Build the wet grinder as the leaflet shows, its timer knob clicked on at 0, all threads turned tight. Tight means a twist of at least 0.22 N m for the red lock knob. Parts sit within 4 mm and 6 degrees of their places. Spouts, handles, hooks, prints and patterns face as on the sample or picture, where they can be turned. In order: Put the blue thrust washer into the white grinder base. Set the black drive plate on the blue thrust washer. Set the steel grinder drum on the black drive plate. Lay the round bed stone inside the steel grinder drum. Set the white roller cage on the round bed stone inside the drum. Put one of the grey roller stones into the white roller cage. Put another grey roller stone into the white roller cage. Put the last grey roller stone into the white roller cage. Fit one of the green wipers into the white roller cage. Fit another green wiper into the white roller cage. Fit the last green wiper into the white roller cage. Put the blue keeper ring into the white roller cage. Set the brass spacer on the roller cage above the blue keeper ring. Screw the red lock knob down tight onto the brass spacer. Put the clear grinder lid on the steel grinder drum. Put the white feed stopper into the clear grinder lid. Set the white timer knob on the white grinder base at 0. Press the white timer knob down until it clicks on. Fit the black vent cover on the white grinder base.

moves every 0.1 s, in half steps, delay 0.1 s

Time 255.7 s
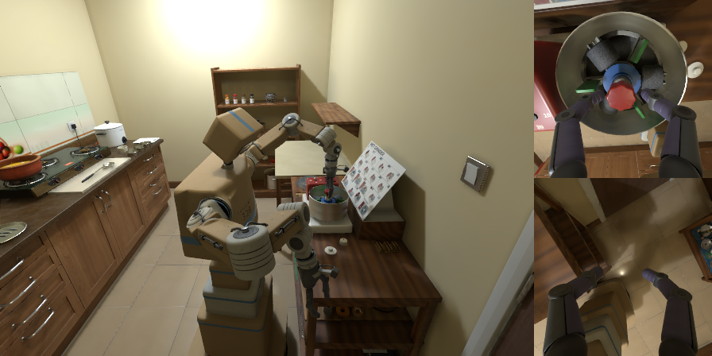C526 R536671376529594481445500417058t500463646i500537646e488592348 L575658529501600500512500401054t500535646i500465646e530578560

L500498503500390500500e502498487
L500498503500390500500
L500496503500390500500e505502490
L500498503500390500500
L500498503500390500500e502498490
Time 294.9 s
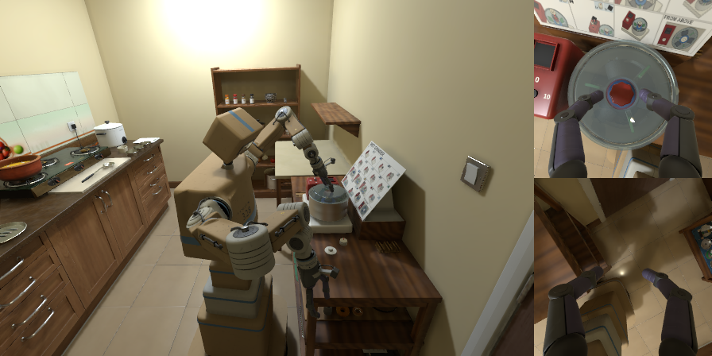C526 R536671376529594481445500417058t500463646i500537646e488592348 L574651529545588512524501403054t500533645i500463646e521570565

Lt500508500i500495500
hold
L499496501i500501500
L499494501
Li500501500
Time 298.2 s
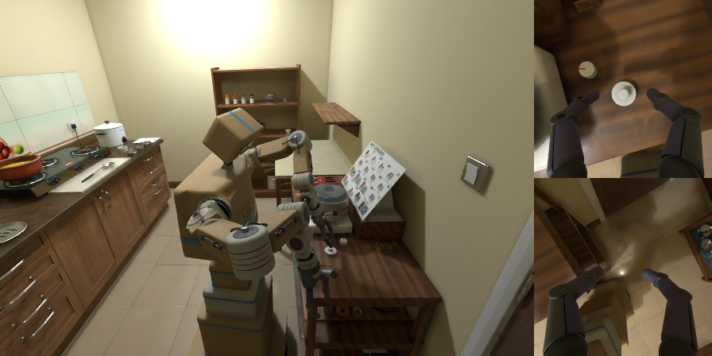C526 R536671376529594481445500417058t500463646i500537646e488592349 L566686470545588487472500404070t500543645i500457646e534589521

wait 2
L499516501t500488500i500512500
L499534501
L499546501t500488500i500512500
L499546501t500498500i500505499
L500536503t500489498i500518496
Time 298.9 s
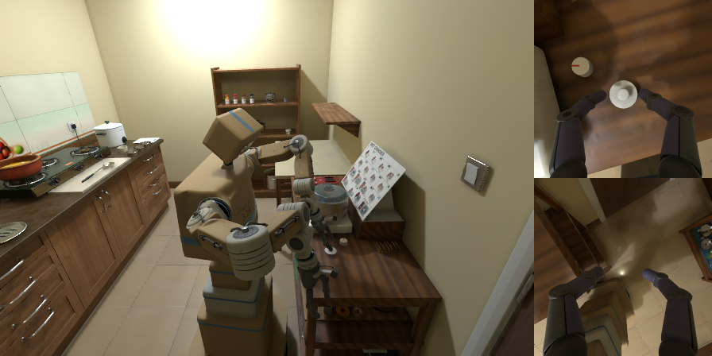C526 R536671376529594481445500417058t500463646i500537646e488592349 L566695470545588487472500404044t500530646i500469646e535596519

L500524503t500498500i500504500
L497510503t500487497i500517496e507518504
Lt500502501i500495502
hold
L499498501t500506502
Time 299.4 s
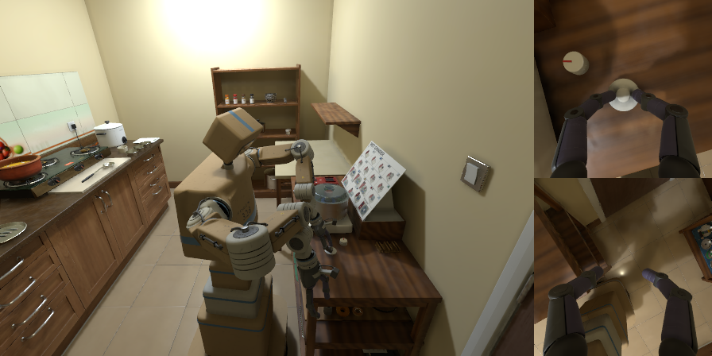C526 R536671376529594481445500417058t500463646i500537646e488592349 L566699470545588487472500404032t500525645i500477646e537599519

Lt500497501i500503501
Li500504500
Lt500495500i500505500
Lt500495500i500505500
Lt500495500i500505500
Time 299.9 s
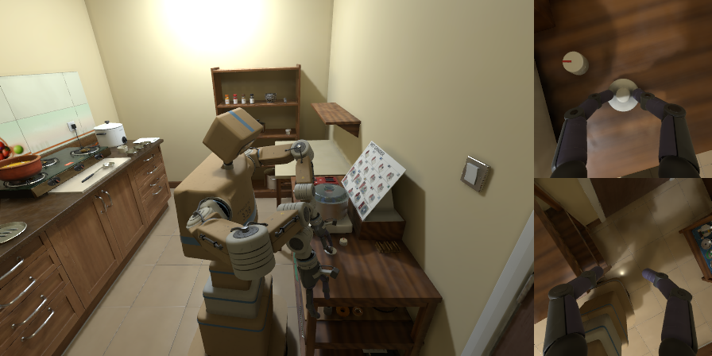C526 R536671376529594481445500417058t500463646i500537646e488592349 L566699470545588487472500404025t500521646i500480647e536599519

Lt500495500i500505500
Lt500495500i500505500
Lt500498500i500505500
Lt500494498i500509497
Lt500488495i500518492
Lt500483492i500525487
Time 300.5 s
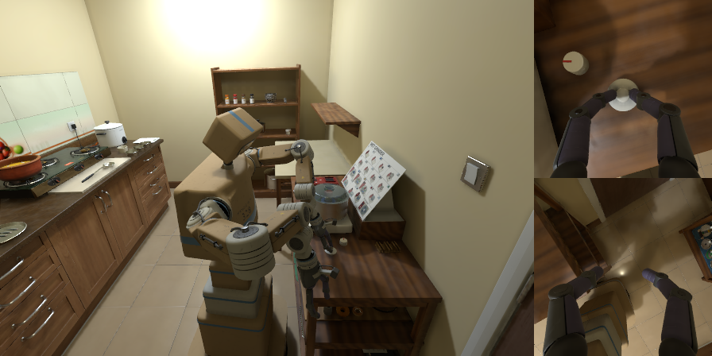C526 R536671376529594481445500417058t500463646i500537646e488592349 L566699470545588487472500404015t500516646i500485647e536599519

hold
Lt500482492i500525488
hold
hold
L499482501
L498464504500498500500
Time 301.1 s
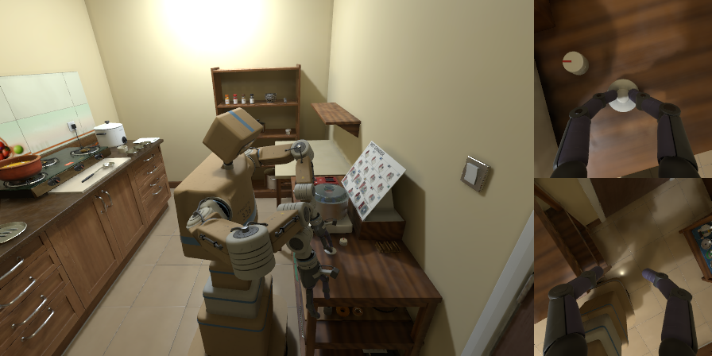C526 R536671376529594481445500417058t500463646i500537646e488592349 L566698470545588487472500404013t500515646i500485646e536599519

L498442507500492500500
L500426511499488501500
L504412519500482500500
L505404526500478500500
L505400531500476500500
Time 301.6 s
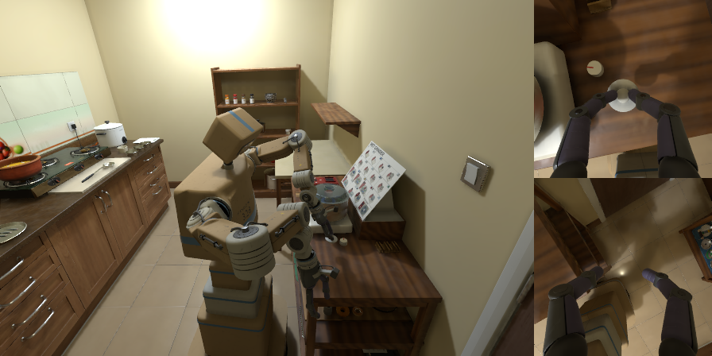C526 R536671376529594481445500417058t500463646i500537646e488592349 L567678474546588492484500401013t500515646i500485646e533585523

L506402536500476500500
L508402541500476500500
L511402544501476499500e468446524
L510408548501476499500e465448524
L508414555501478501500e459446527
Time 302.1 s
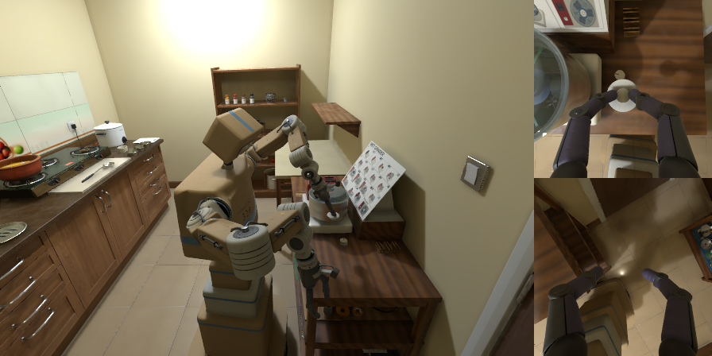C526 R536671376529594481445500417058t500463646i500537646e488592349 L569653485548588502506500400013t500515646i500485646e525571531

L509424568501480501500e465452538
L508436580500484500500e474466551
L508454591500486500500
L508470599500488500500
L509484604501492499500
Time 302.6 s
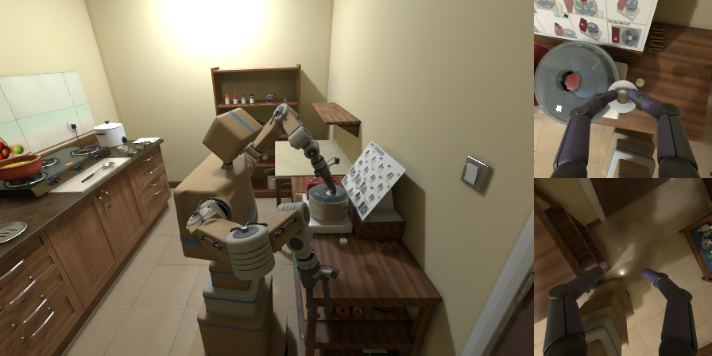C526 R536671376529594481445500417058t500463646i500537646e488592348 L572639506546588509520499402013t500515646i500485646e518562547

L508494602501494499500
L505502591
L506506577501496501500
L505504555
L503502538
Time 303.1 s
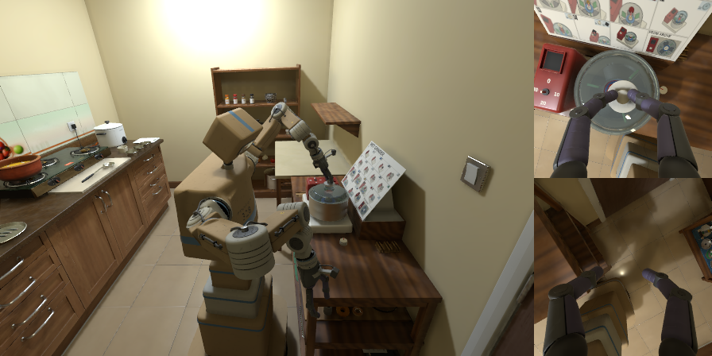C526 R536671376529594481445500417058t500463646i500537646e488592348 L574640528546588511524500403013t500515646i500485646e516564565

L499500520
hold
hold
hold
hold
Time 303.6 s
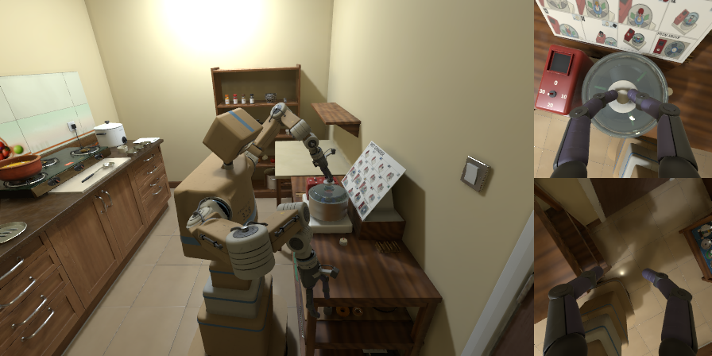C526 R536671376529594481445500417058t500463646i500537646e488592348 L574640530546588511524500403013t500515646i500485646e516565567

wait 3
L503506500500500506500
L507516499498500510500
L506520497497500508500
L500516500e509504495
L499512501500500500500
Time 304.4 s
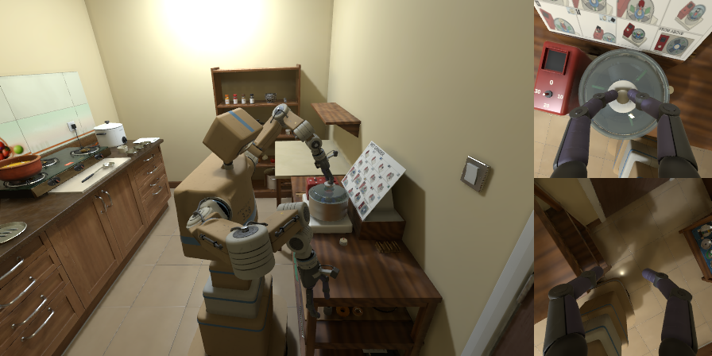C526 R536671376529594481445500417058t500463646i500537646e488592348 L575644529541591510524500403013t500515646i500485646e518567566

L496512501
L497508500
hold
hold
hold
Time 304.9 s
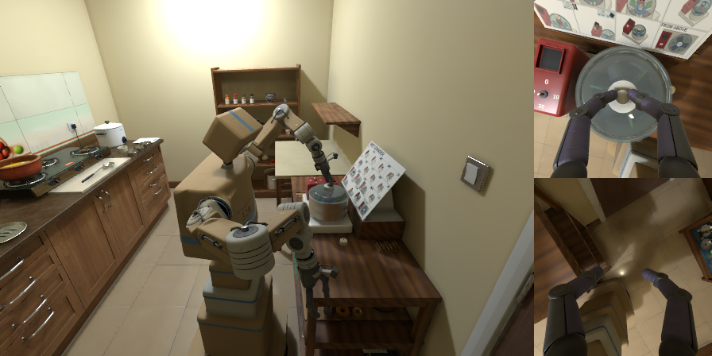C526 R536671376529594481445500417058t500463646i500537646e488592348 L575646529541591511524500403013t500514645i500485646e519567566

L499506501t500479490i500531484
L499512501t500478489i500532482
L499516501i500533482
L497516503
L497516503
